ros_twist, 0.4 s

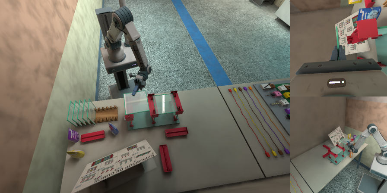R 596 6 1105, 76 -65 -6, -3 6 -100, 4. Base. Camera 1059 -78 1825, -50 17 -85, 35 94 -1

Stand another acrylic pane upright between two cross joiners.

twist: {linear: {x: 0.011, y: 0.056, z: -0.095}, angular: {x: -0.11, y: -0.05, z: -0.03}}
gripper: {position: 0.000}
cmd_vel: {linear: {x: 0.000, y: 0.000}, angular: {z: 0.000}}
